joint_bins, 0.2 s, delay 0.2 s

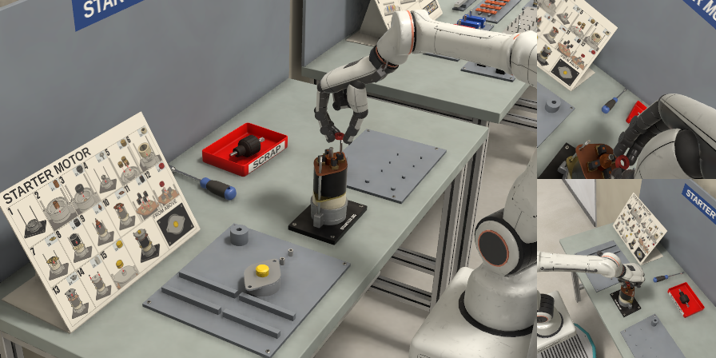R joints 23 -21 120 4 56 -46, 491 -103 225, 0 0 -100, 100 0 0, 14, tips 22 48 176, 34 84 178, 9 83 178, -15 60 81, -31 58 74. Torso joints 437. Base. Camera -232 1410 1109, 44 -74 -51, -86 -52 0

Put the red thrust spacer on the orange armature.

125 129 131 129 122 133 1 128 128 128 128 128 128 128 128 128 128 128 128 128 128 128 128 128 128 128
